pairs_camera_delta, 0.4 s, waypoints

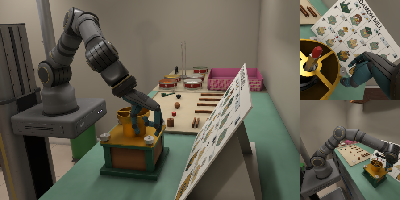R -7 80 663, 0 96 30, 98 6 -20, 24, tips 13 14 104, 13 64 106, 6 37 62. Base. Camera 1203, -6 -96 -29

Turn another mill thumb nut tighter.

position x=+0 y=+0 z=+1 rotation rx=-0.8 ry=-12.6 rz=-7.0 grip=-1 thumb thumb_x=+0 thumb_y=+0 thumb_z=+0 index index_x=+0 index_y=+0 index_z=+0 middle middle_x=+0 middle_y=+0 middle_z=+0 | base forward=+0 left=+0 turn_left=+0.0
